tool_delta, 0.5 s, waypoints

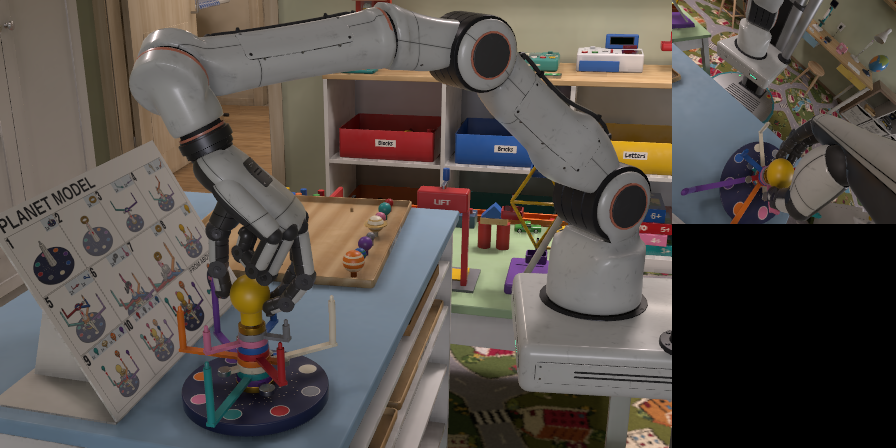R -120 433 982, -23 97 4, 96 23 -16, 45, tips 22 33 177, 34 100 178, 8 99 178, -15 61 79, -31 60 72. Base. Camera 590, -1 33 94, 100 2 0

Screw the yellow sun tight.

R500501500500499500508t500495500i500504500m500505500r500500500l501500500 B500500500
